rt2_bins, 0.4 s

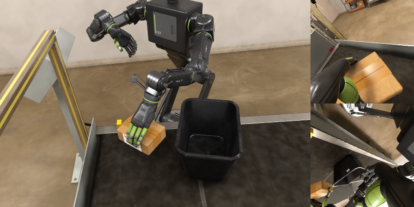R 425 14 405, 52 84 -18, -68 28 -68, 46, tips 15 17 124, 21 77 125, 4 77 125, -12 78 122, -27 80 109. L 677 330 266, -12 -10 -99, -99 -6 13, 96, tips 15 14 120, 21 -117 116, 4 -117 118, -12 -117 115, -29 -121 88. Camera 1167 871 1012, -56 -52 -64, -64 76 -6

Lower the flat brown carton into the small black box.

0 129 138 110 142 179 104 134 128 128 128 128 128 128 128 128 128 128 128 128 128 128 128 87 160 142 127 130 69 0 128 128 128 128 128 128 128 128 128 128 128 128 128 128 128
